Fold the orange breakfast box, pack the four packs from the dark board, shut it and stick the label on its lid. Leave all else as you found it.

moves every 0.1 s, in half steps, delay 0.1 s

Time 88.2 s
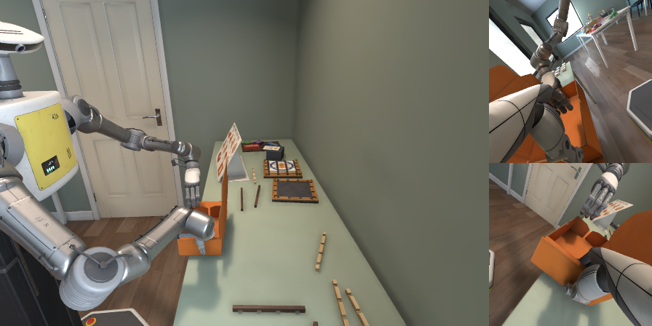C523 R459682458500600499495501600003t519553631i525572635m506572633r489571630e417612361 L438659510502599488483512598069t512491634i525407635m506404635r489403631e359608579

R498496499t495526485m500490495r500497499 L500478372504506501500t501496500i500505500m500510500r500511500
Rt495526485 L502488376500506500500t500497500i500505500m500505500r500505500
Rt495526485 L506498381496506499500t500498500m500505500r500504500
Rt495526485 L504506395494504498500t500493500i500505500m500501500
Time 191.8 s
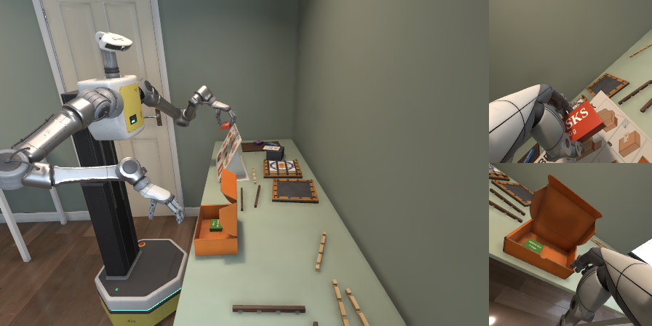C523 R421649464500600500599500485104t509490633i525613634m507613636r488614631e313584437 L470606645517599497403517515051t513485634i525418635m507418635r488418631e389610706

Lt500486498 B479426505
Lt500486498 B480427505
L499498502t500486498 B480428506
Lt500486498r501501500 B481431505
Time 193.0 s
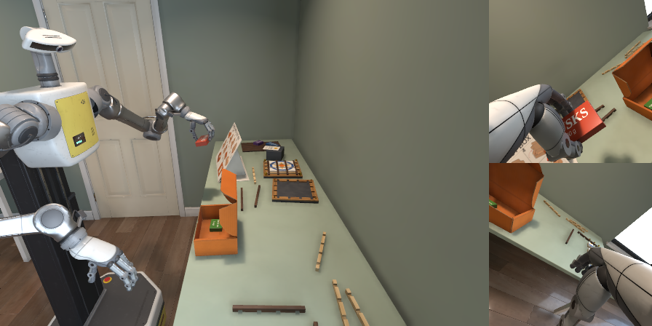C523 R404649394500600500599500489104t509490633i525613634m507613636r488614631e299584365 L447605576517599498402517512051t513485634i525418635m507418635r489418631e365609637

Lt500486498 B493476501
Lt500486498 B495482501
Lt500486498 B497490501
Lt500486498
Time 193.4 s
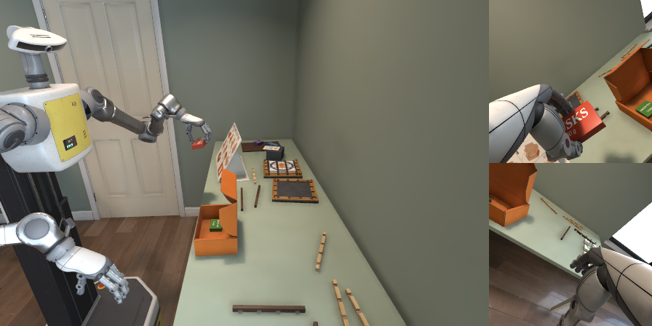C523 R402649386500600500599500489104t509490633i525613634m507613636r488614631e297584354 L445605568517599498402517511051t513485634i525418635m507418635r489418631e361609627

Lt500486498
Lt500486498
Lt500486498
Lt500486498
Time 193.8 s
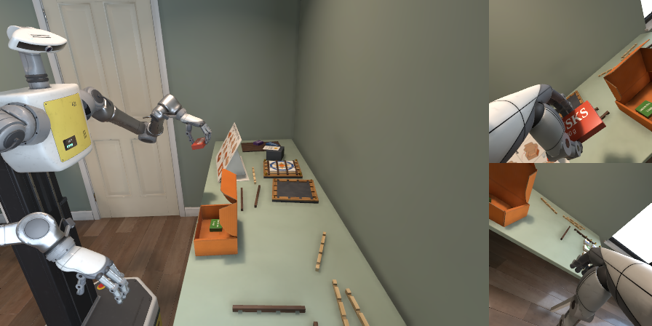C523 R402649386500600500599500489104t509490633i525613634m507613636r488614631e296584353 L445606568517599498402517511051t513485634i525418635m507418635r489418631e361609626

Lt500486498
Lt500486498
Lt500486498
Lt500486498
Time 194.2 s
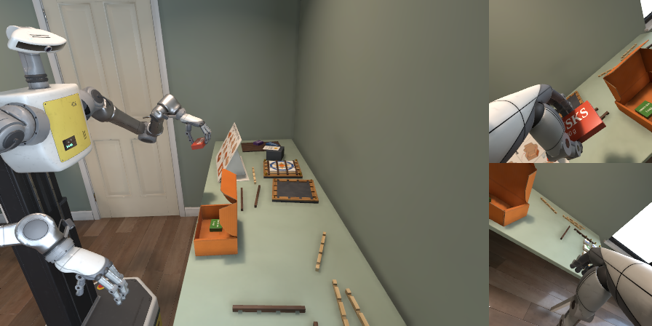C523 R402649385500600500599500489104t509490633i525613634m507613636r488614631e296584353 L445606567517599498402517511051t513485634i525418635m507418635r489418631e361609626

Lt500486498
L498498499t500486498
L499508480t500486498
L501524457500498503500t500486498
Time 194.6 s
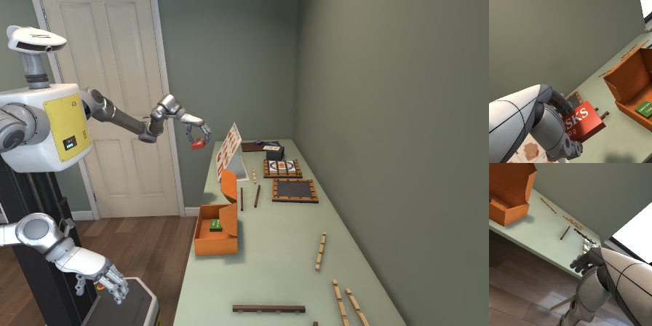C523 R402649386500600500599500489104t509490633i525613634m507613636r488614631e296584353 L445606567517599498402517511051t513485634i525418635m507418635r489418631e361609626

L504542425499496504500t500486498
L507554400501494506500t500486498
L507562383501494506500t500486498
L506564377500494507500t500486498
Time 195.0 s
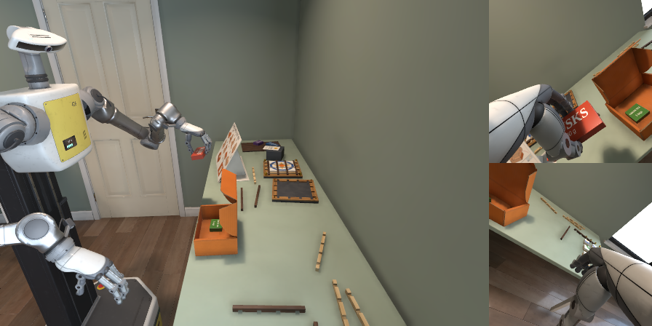C523 R402649386500600500599500489104t509490633i525613634m507613636r488614631e296584353 L446617548513599499401513508051t513485634i525418635m507418635r489418631e370618610

L506564377500494507500t500486498
L507564380500494507500t500486498
L508564381501494506500t500486498e529526403
L508562381499496504500t500486498e527520404
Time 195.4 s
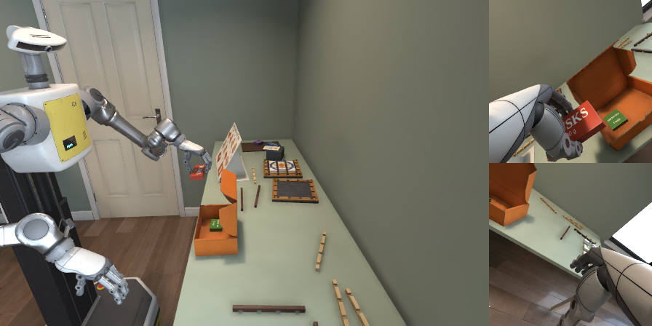C523 R402649385500600500599500489104t509490633i525613634m507613636r488614631e296584353 L448629525508600500400508503051t513485634i525418635m507418635r489418631e376624594

L508564381498496506500t500486498e522516403
L508564381498494506500t500486498e517514399
L508564381498494506500t500486498e528496409
L507562383498494506500t500486498e535484417
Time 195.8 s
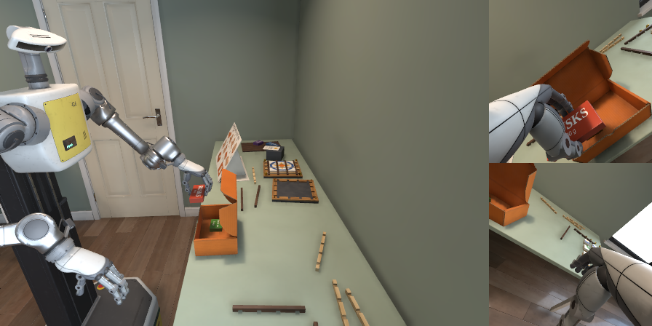C523 R402649385500600500599500489104t509490633i525613634m507613636r488614631e296584353 L450644497503600500400503499051t513485634i525418635m507418635r489418631e383627569

L520558399499494504500t500486498e531482422
L535552422499496504500t500486498e525484427
L557542454t500486498e524478446
L574534482t500486498e527472465
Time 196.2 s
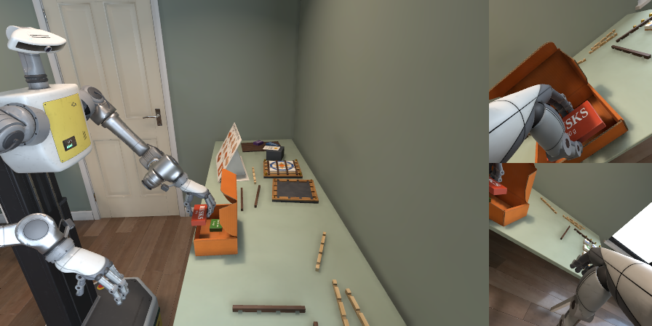C523 R402649385500600500599500489104t509490633i525613634m507613636r488614631e296585353 L455654480500600501400500496051t513485634i525418635m507418635r489418631e387624557

L569538500t500486498e521478481
L551550507t500486498e512490486
L527562507t500486499m500503500e498502489
L510572507t500486499e487510491
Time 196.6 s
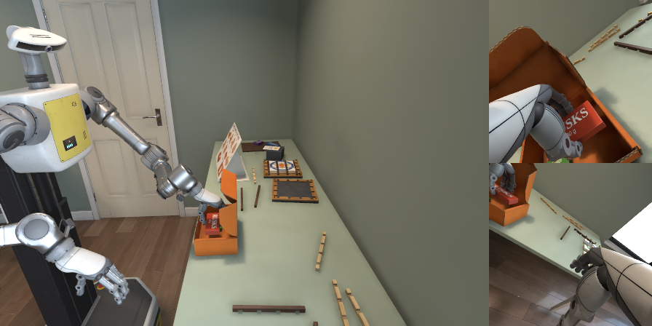C523 R402649385500600500599500489104t509490633i525613634m507613636r488614631e296584353 L467664479499600501400499496051t513485634i525418635m507417635r489418631e391620551

L501574506t500486498e484514491
L498570506498498499500t500486498e485512490
L498554506t500486498
L499536504t500486498
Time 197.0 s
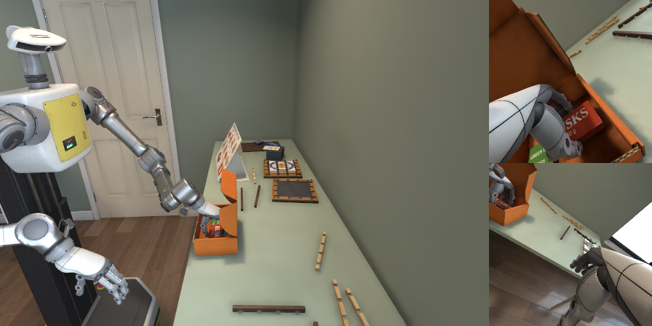C523 R402649385500600500599500489104t509490633i525613634m507613636r488614631e296584353 L468679479500600501400500496051t513485634i525418635m507417636r489417631e389622549

L498518503t500486498
Lt500486498
Lt500486498
Lt500486498m500504499
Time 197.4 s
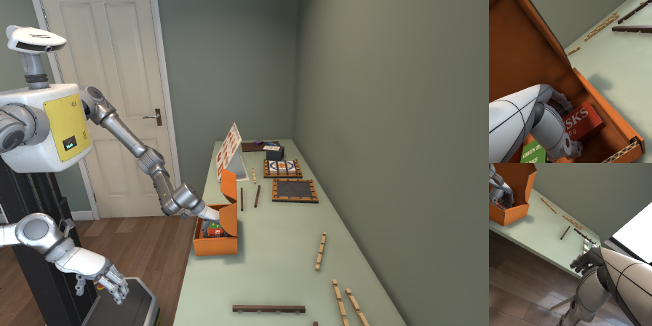C523 R402649385500600500599500489104t509490633i525613634m507613636r488614631e296584353 L468682479500600500400500496051t513484634i525418635m507417636r489417631e387623548

Lt500486498
Lt500486498
Lt500486498
L499498504t500486498
Lt500486498
Lt500486498
Lt500486498
Lt500486498
Lt500491500i500505500m500502500
Lt500499500i500501500m500501500r500501500
Lt500501500i500499500m500499500r500499500
hold
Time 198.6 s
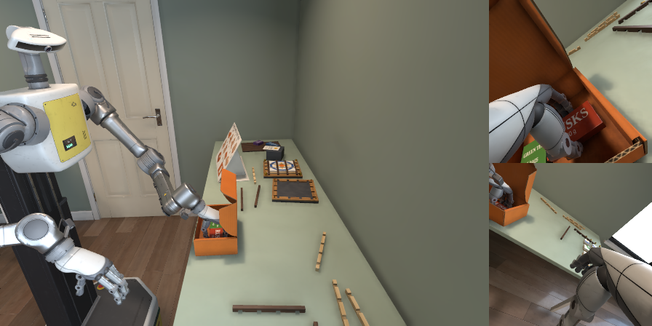C523 R402649385500600500599500489104t509490633i525613634m507613636r488614631e296584353 L468682479500600500400500496054t512487634i525416636m507416636r489416631e387623548

Li500499500m500499500r500498500
Lt500501500i500499500m500499500
Lt499504500i500496500m500496500r500496500
Lt499506500i500493500m500493500r500493500
Lt500503500
Lt500499500
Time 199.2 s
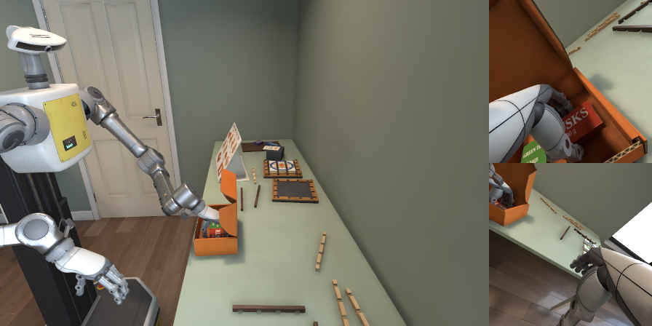C523 R402649385500600500599500489104t509490633i525613634m507613636r488614631e296584353 L468682479500600500400500496064t512491634i525411636m507411636r489411631e387623548

L497490500
L497470500
L499444502
L499420502
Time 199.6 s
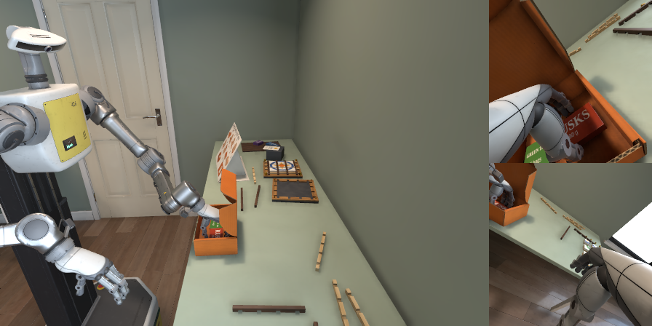C523 R402649385500600500599500489104t509490633i525613634m507613636r488614631e296584353 L468679479500600500400500495064t512490634i525409636m507409636r489409631e388623549

L494410501e520484514
L482416502e517486514
L463430501
L431448500
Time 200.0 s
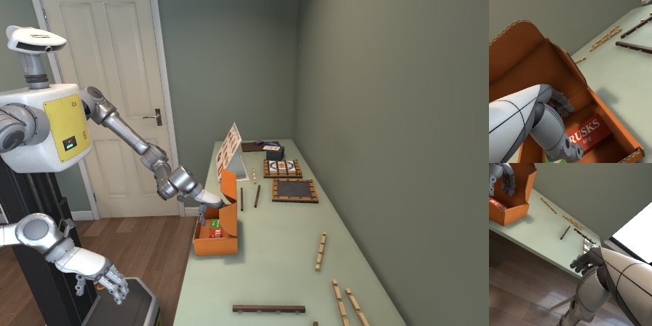C523 R402649385500600500599500489104t509490633i525613634m507613636r488614631e296584353 L465660479500600500400500496064t512490634i525409636m507409636r489409631e390621553

L414460510500502500500
L421460532
L442454562501502498500e480516559
L464442592501504496500e487504584
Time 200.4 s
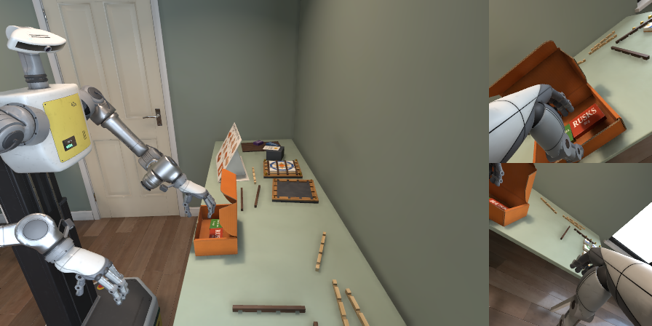C523 R402649385500600500599500489104t509490633i525613634m507613636r488614631e296584353 L450652485502600500400502497064t512489634i525409636m507409636r489409631e385626561

L481436614501506496500e490496601
L490432625501506496500e489490605
L489430630501506496500e485484607
L489428630500506493500e481478607
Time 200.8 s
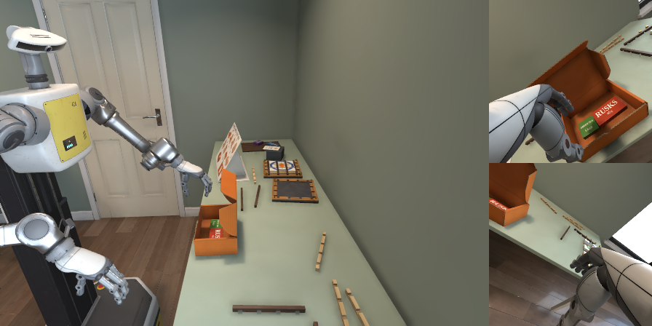C523 R402649386500600500599500489104t509490633i525613634m507613636r488614631e296584353 L448640506506600499400506500064t512489634i525409636m507409636r489409631e383625577

L489428630500506493500e475472608
L490428628502506494500e474466606
L490428628502506494500e468458605
L490428628502506494500e460454604
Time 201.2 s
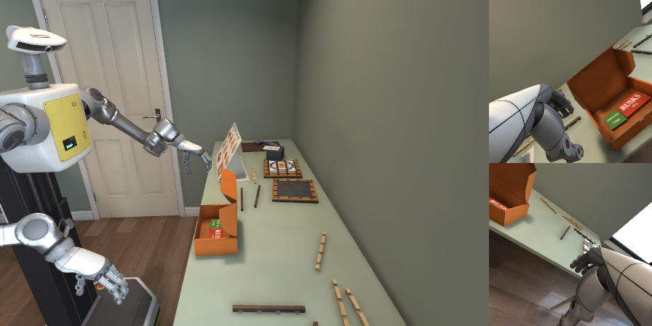C523 R402649385500600500599500489104t509490633i525613634m507613636r488614631e296584353 L446625532511599499401511505064t512489634i525409636m507409636r489409631e377620599

L490430628500506493500e453450604
L490430625499506494500
L489436612499506494500
L492450587501504496500
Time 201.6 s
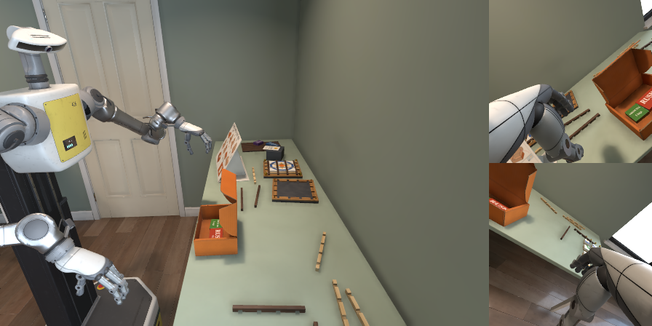C523 R402649386500600500599500489104t509490633i525613634m507613636r488614631e296584353 L445610559516599498402516510064t512489634i525409636m507409636r489409631e365607625

L494468560502502497500
L498484528
hold
hold
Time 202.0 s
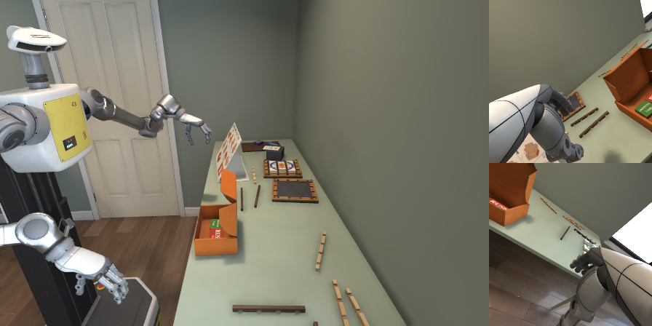C523 R402649386500600500599500489104t509490633i525613634m507613636r488614631e296584353 L444605567517599498402517511064t512489634i525409636m507409636r489409631e361603630

L497498500
B500501500
B501505500
B503511499
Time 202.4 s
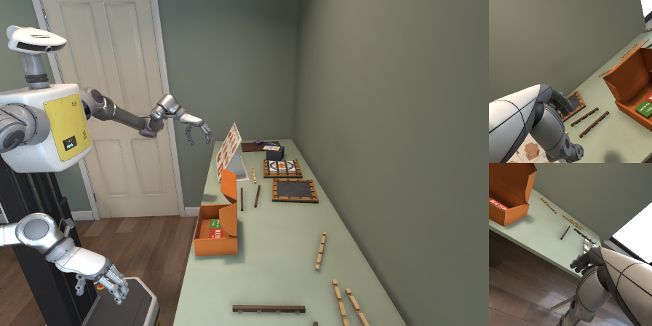C523 R402649386500600500599500489104t509490633i525613634m507613636r488614631e297584354 L444605567517599499402517511064t512489634i525409636m507409636r489409631e361603631

B505519499
L500502507 B507526498
B509533498
B511539498
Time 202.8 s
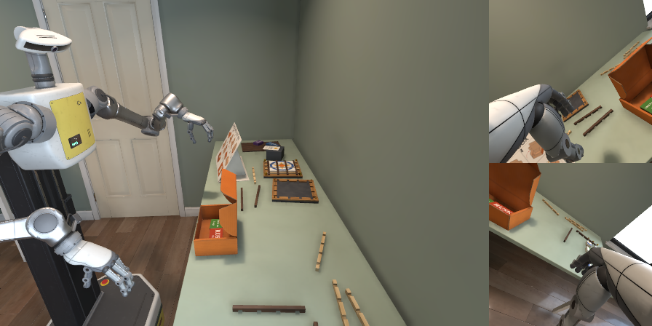C523 R404649394500600500599500489104t509490633i525613634m507613636r488614631e298585360 L446605575517599499402517511064t512489634i525409636m507409636r489409631e363603637

B513545498
B514550497
B516555496
B517559496
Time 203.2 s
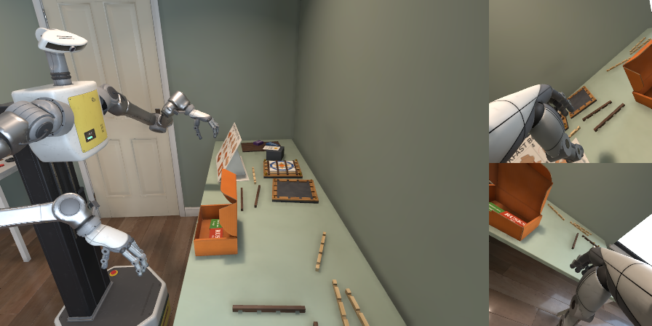C523 R408649412500600500599500488104t509490633i525613634m507613636r488614631e301584378 L452605593517599498402517512064t512489634i525409636m507409636r489409631e369603655

B518564496
B518568496
B519570496
B520572496
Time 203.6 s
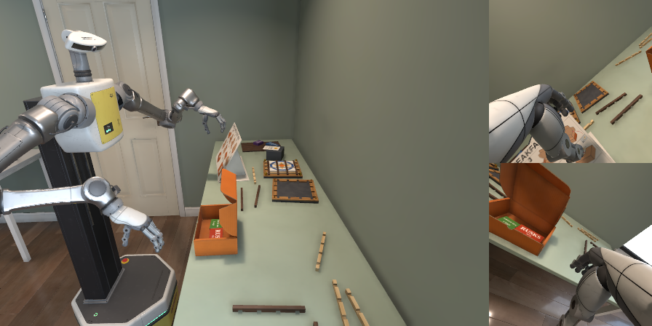C523 R414649441500600500599500487104t509490633i525613634m507613636r488614631e308584411 L461605622517599498402517513064t512489634i525409636m507409636r489409631e379603687

B521573496
B521574495
B521574495
B520573496
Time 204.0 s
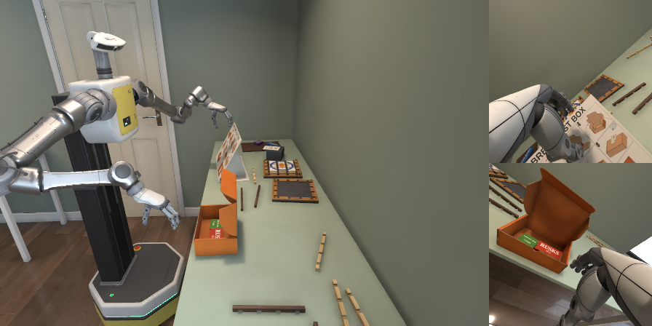C523 R422649470500600500599500485104t509490633i525613634m507613636r488614631e314584442 L470606650517599498403517515064t512489634i525409636m507409636r489409631e390603716

B520573496
B520570496
B519567496
B518564496
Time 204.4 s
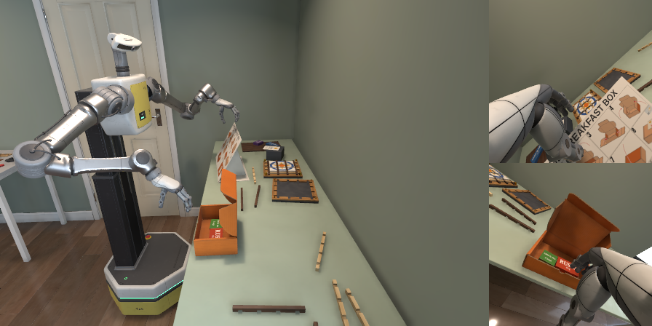C523 R428649495500600500599500484104t509490633i525613634m507613636r488614631e320584464 L478605675517599497403517516064t512489634i525409636m507409636r489409631e397603738

B516560496
B515556497
B514551497
B513545497
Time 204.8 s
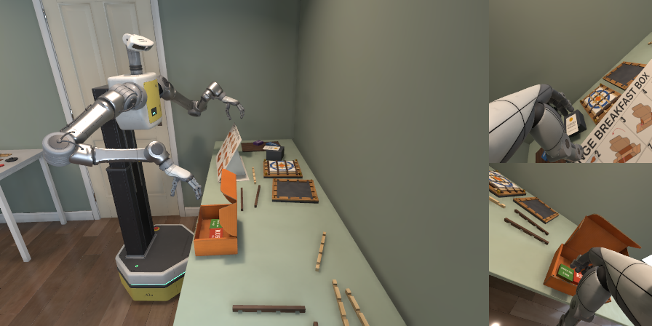C523 R434649518500600500599500483104t509490633i525613634m507613636r488614631e325584489 L486606697517599497403517517064t512489634i525409636m507409636r489409631e406603762

B511539498
B509533498
B507525498
B505519499
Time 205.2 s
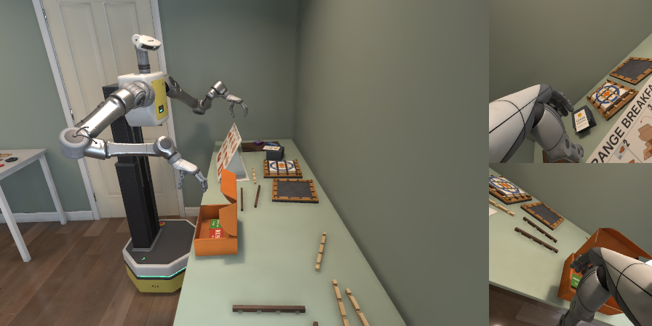C523 R438649533500600500598500483104t509490633i525613634m507613636r488614631e330584506 L491606712517599497403517517064t512489634i525409636m507409636r489409631e412603779

B503512500
hold
hold
hold
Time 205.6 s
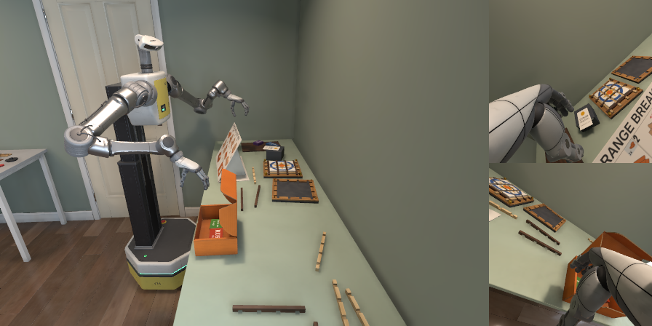C523 R439649537500600500598500483104t509490633i525613634m507613636r488614631e331584511 L493606716517599497403517517064t512489634i525409636m507409636r489409631e414603784

hold
hold
hold
L509506526499494502500t500501500i500499500m499499500r500498500
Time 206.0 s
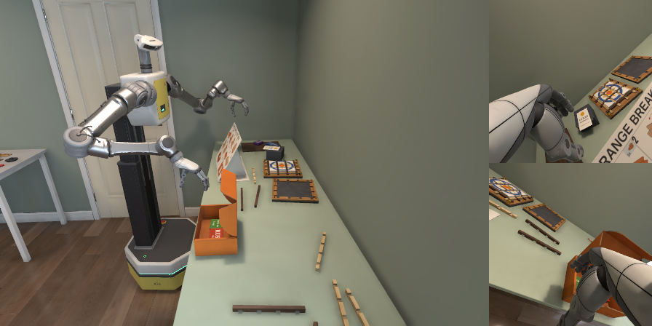C523 R439649537500600500598500483104t509490633i525613634m507613636r488614631e331584511 L493606715517599497403517517064t512489634i525409636m507409636r489409631e414603784

L523514551499488502500t499505500i500495500m499495500r500495500
L538524578499482502500t499508500i500492500m500492500r500492500
L548530598499478504500t498510500i500490500m500490500r500490500
L553538609499474504500t499508500i500493500m500492500r500492500
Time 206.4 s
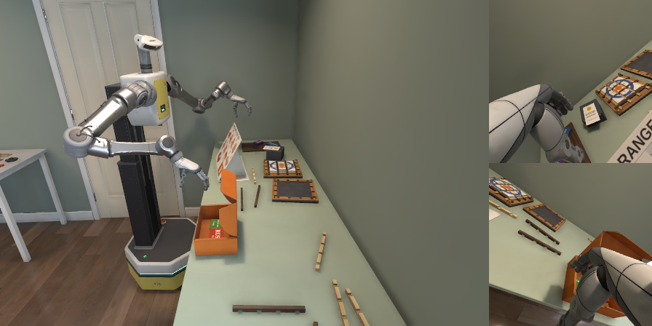C523 R439649537500600500598500483104t509490633i525613634m507613636r488614631e331584511 L498609726515599498402516508077t511496634i525402636m506402636r489402631e411603786

L555546610499470504500
L554556607499466504500
L552566603498462506500
L550574599498456506500
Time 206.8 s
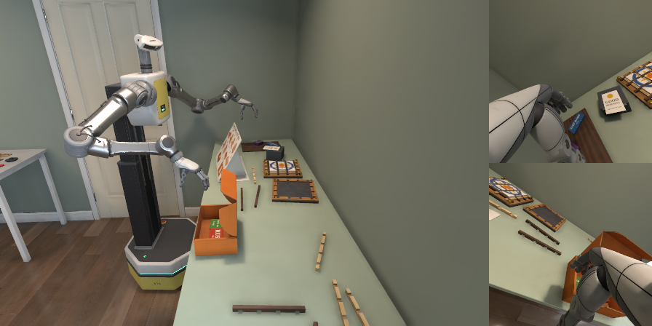C523 R439649537500600500598500483104t509490633i525613634m507613636r488614631e331584511 L510620748511599499401511487089t510502634i525397636m506396636r489396631e407603787

L548582598500454507500
L548588595500452507500
L547590592500452507500
L545592586501454506500
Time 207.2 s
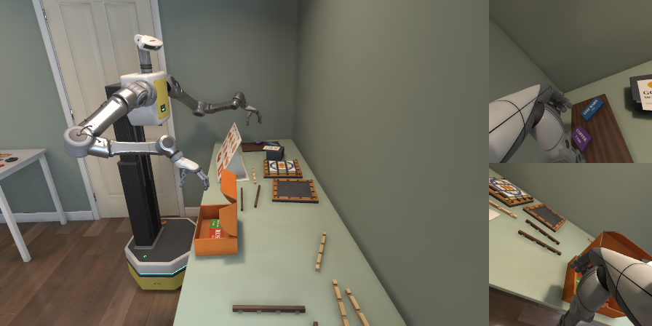C523 R439649537500600500598500483104t509490633i525613634m507613636r488614631e331584511 L520637768504600500410504456089t510502634i525397636m506396636r489396631e411608782

L539594577501458506500e543512460
L528598557500470503500
L518594537502480501500
L506584516
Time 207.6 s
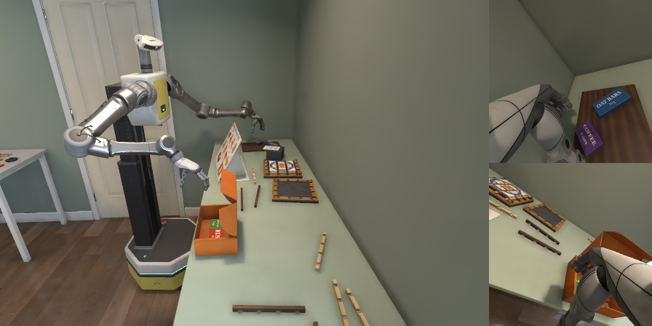C523 R439649537500600500598500483104t509490633i525613634m507613636r488614631e331584511 L528659783499600499425499434089t510502634i525397636m506396636r489396631e419612772

L502562504
L498534499501500498500
hold
hold
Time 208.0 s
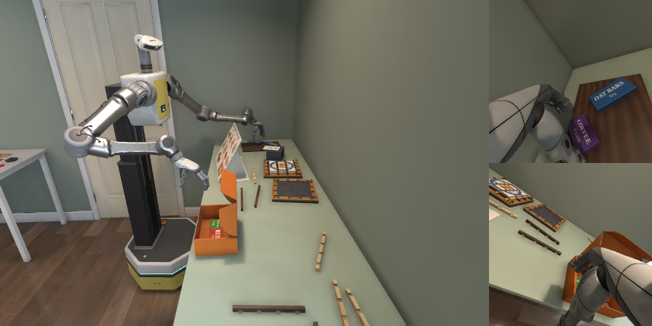C523 R439649537500600500598500483104t509490633i525613634m507613636r488614631e331584511 L528668783500600500426500433089t510502634i525397636m506396636r489396631e420614769

hold
hold
hold
L498498499
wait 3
L500516500500498500500
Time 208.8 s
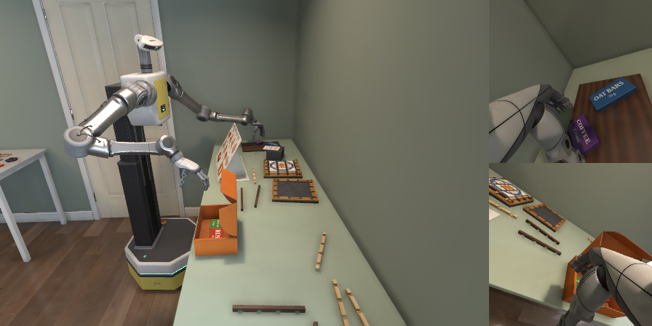C523 R439649537500600500598500483104t509490633i525613634m507613636r488614631e331584511 L528668783500600500426500433089t510502634i525397636m506396636r489396631e420615769

L500534500500494500500
L498542499
L497538500
L497536500
